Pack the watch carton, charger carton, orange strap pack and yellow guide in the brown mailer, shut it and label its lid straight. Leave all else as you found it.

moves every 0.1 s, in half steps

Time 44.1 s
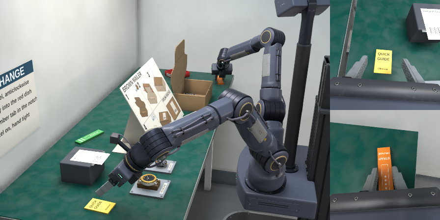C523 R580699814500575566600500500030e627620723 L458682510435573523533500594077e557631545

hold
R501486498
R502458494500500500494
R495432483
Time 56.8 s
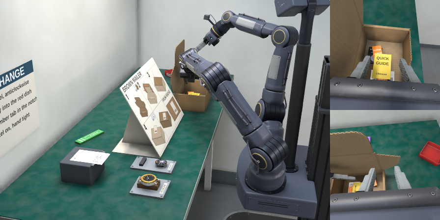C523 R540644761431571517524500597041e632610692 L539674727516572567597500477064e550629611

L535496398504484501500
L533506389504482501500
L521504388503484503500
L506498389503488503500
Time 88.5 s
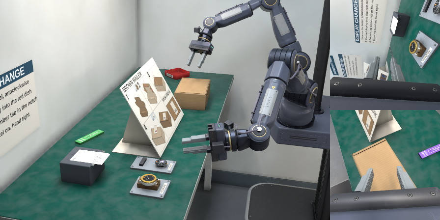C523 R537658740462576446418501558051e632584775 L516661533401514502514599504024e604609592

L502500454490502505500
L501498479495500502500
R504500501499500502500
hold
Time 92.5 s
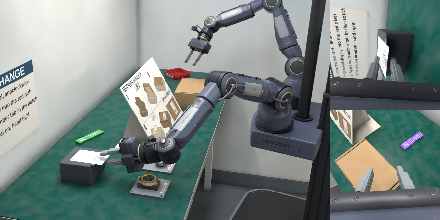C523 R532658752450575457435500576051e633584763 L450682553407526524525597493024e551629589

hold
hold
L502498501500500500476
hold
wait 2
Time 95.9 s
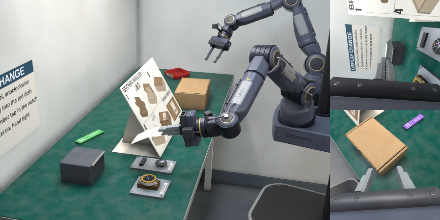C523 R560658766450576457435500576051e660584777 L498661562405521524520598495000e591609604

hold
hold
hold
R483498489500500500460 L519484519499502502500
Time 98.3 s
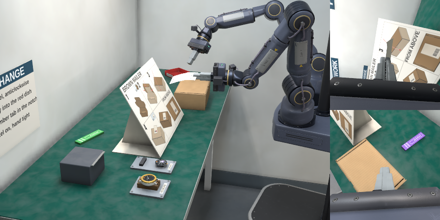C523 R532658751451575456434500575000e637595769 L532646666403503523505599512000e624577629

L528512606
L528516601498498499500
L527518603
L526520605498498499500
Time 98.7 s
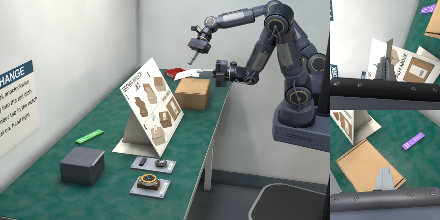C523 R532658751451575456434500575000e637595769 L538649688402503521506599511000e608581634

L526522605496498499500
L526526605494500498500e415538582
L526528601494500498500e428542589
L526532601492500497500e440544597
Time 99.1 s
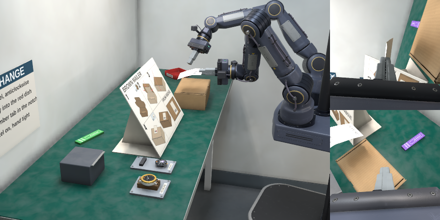C523 R532658751451575456434500575000e637594769 L542655711402506520507599507000e590588651

L527532603491500497500e455544601
L526534599491500497500
L526536594491500495500
L520532580491500495500
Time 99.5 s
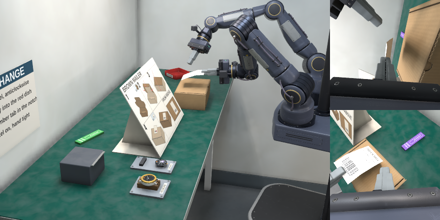C523 R532658751451575456434500575000e637594769 L547663731402511519511599500000e583597672

L516522557492500497500
L511512529
L505502510
hold
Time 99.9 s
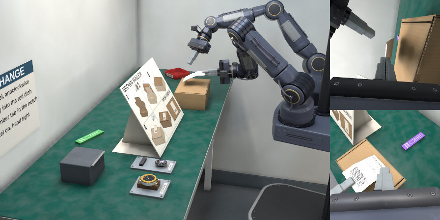C523 R532658751451575456434500575000e637594769 L548665737402512519511599498000e582601679

hold
hold
hold
L501500498
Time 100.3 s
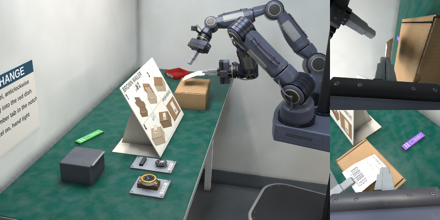C523 R532658751451575456434500575000e637594769 L548665737402512519511599498000e582601679

L499500496
hold
hold
L502498501
hold
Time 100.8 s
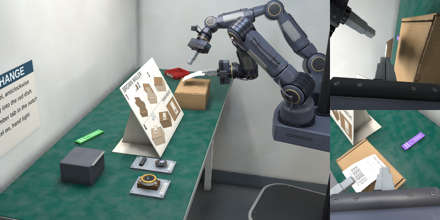C523 R532658751451575456434500575000e637594769 L548665737402512519511599498000e582600679

R498508493 L502506501
R493524483 L502518501
R487540472 L500528500
R484546469 L500534500
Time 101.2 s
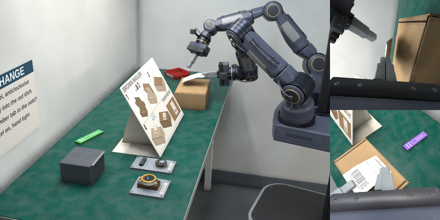C523 R530663748451575456434501575000e634596768 L548669737403512519512599498000e581603681

R484550467 L503534499
R484548467 L502532501
R487544470 L502522501
R491540478
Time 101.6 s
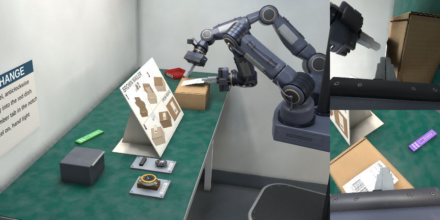C523 R527674741451575456434501575000e629601766 L548676737402512519511599498000e579608685

R496532488 L503500499
R500528494
R501518498
hold
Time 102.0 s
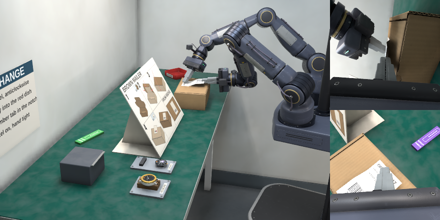C523 R526679740451575456434500575000e627603766 L548676737402512519512599498000e578608685

hold
hold
L503498499500500500513
hold
hold
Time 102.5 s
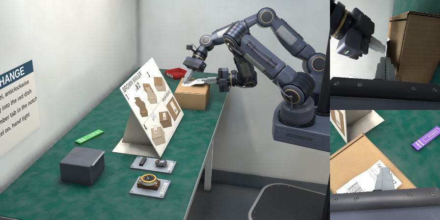C523 R526679740451575456434500575000e627603766 L548676737403512519512599498000e578608685

hold
hold
hold
L507498498
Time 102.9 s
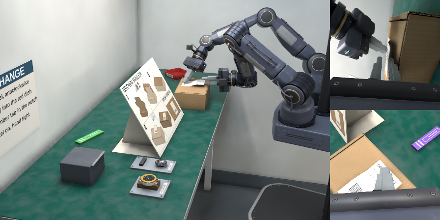C523 R526679740451575456434500575000e627603766 L548676737403512519512599498013e578608685

L516498497
L527500495
L536498494
R500504500502500501500 L543502488
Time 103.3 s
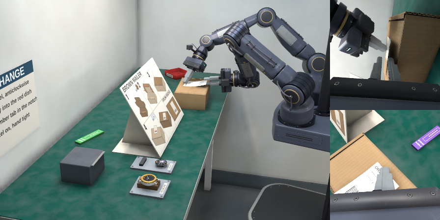C523 R526679740451575456434501575000e627603766 L552676736402512518512599498013e579608687

L544510473e515498522
R508502496 L530524458e522494527
R521502495 L507536445e519496524
R541504491 L491538448e512500519
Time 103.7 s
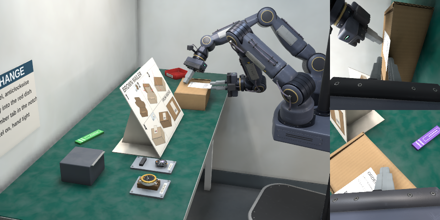C523 R528680739450575457434500575000e628602766 L557681728403512519512599498013e583607692

R560504487 L484524467e507500511
R574506484 L489510483e503498503
R585508482 L490510488499496497500
R574506482
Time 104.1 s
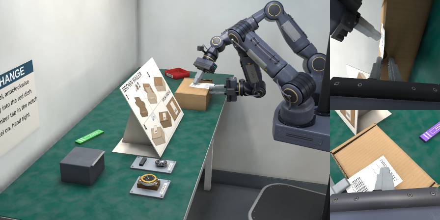C523 R541680737449575457434499576000e637595769 L556683725403510520510599498014e584607694

R563506484
R537500486
R504490489
R465482492
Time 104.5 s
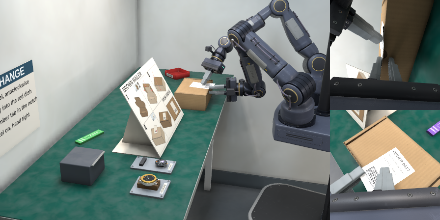C523 R548679735450575457434499575000e641591769 L556683724402510520510599499014e584607694

R424480494
R403488493
R398496493
R419506494
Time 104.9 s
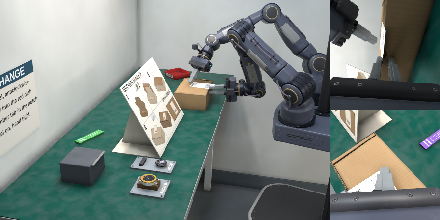C523 R530677734451576457434500575000e629599763 L556683724402510520510599499014e584607694

R450514497
R486514497
R514508497
R541504491
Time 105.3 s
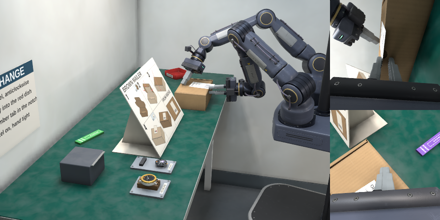C523 R525679733450575457434500575000e625603761 L556683724402510520510599499014e584607694

R567506486
R583506481
R590506479
R583508481
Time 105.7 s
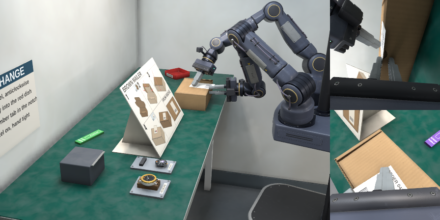C523 R539680731449575457434499575000e635594765 L556683724402510520510599499015e584607694

R562506486
R536500494
R508490507
R470482530
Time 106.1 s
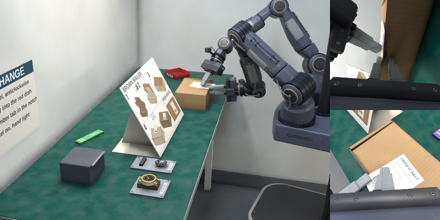C523 R547679730450575457434500575000e640591766 L556683724402510519510599499014e584607693

R435480551
R418490562
R414498569e445558518
R429506555
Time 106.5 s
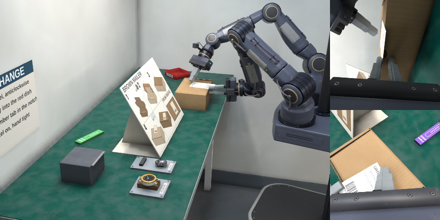C523 R531677742451576457434500575000e631599768 L556683724402510519510599499014e584607693

R458514529
R487514508
R514508497
R542504490
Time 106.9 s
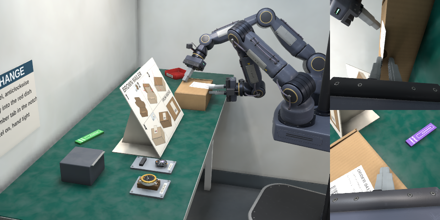C523 R527679746450575457434500575000e628603769 L556683724402510519510599499014e584607694

R567506486
R585506482
R588506480
R582508478
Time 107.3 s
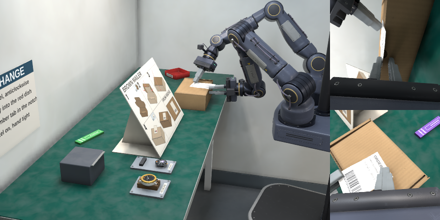C523 R542680744450575457434499575000e638595772 L556683724402510519510599498015e584607694

R565508485
R544492490
R522466497
R504454501
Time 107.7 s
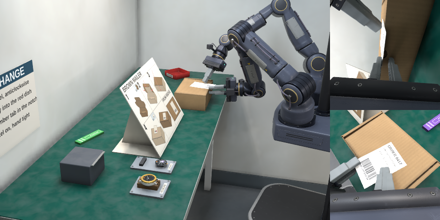C523 R551677742451575457434500575000e645590773 L556683724402510519510599498014e584607693

R500472500
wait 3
R501498498
hold
R499498497
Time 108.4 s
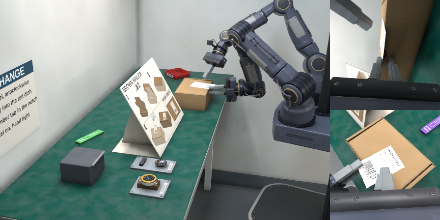C523 R551674742451575457434500575000e647588772 L555683724402510519510599498014e584607693

R499498497
hold
hold
R511464523500500500540 L510500491498498495540
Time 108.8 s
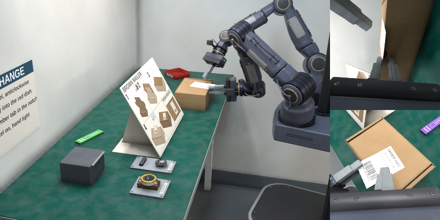C523 R551673742451576457434500575000e647588771 L556683724402510519510599498014e584607693

R522430550500500500540 L523488483496498492540
R530414566500500500540 L523460472496498488540
R530422564500500500540 L511430468497500484540
R525436554500500500540 L504418465498500482540
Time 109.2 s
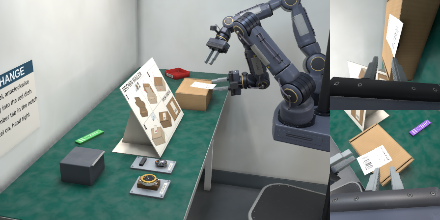C523 R557657756450575457434500575029e657584773 L559673718404520518520598496037e588596683

R519452541500500500540 L501418467496500482540
R509474522500500500534 L501420468496500482500
R504492508 L503422469497500484500
L503436473498500487500
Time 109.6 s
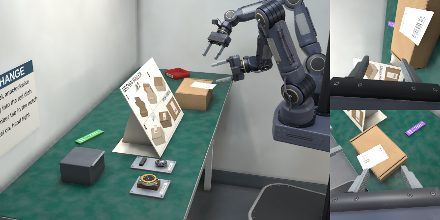C523 R558652760450575457434500575070e661582774 L559657712407532518532595494070e604580654

L502454482499500491500
L501474490499500496500
hold
hold
L500498500500500500500
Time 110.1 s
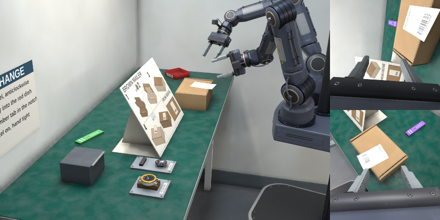C523 R558652760450575457434500575070e661582774 L559653710408535518535594493070e612577644

hold
R498508493500500500460 L506506506499500502460
R494530481500502500460 L514520520498500506460
R487552470500504500460 L518540538497502508460
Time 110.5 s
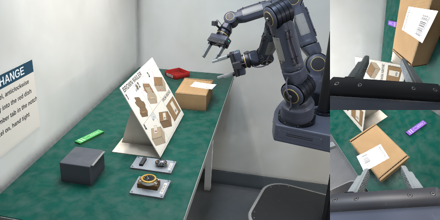C523 R558655759450575457434500576070e659583774 L560654712408534517533594493064e609578648

R486562463500506500500 L515556552500506513460
R484568460500506500460 L511570557503512516500
R487566466500504500460 L510572550507516517500
R490558473500504500467 L514570539508520518500
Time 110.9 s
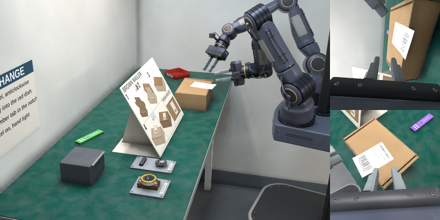C523 R554669751449575459437500578020e652586773 L562668723406524525523597492024e595588674

R497548486 L522566527510522519500
R502540494 L516550521507520515500
R503534499 L498532518506512508500
R501524498 L479518516503506503500
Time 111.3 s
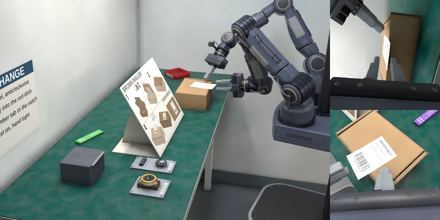C523 R553678750448575459438500579000e648589775 L564679729408513538512599495024e587602691

R501514498 L472510513
L478504509
hold
L498498499
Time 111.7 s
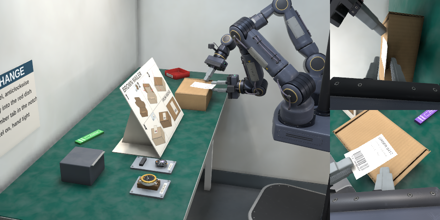C523 R553680749449575459438500579000e647590775 L560681731409512539511599495024e586603690

hold
hold
L503500499499500502476
hold
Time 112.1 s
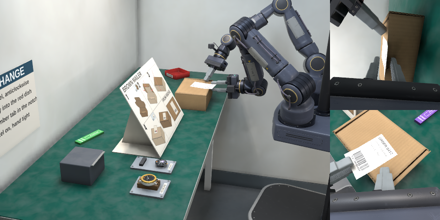C523 R553680749449575459438500579000e647590775 L560680731409512539511599495024e586603690

L502500501500500500500
L500498500
hold
hold
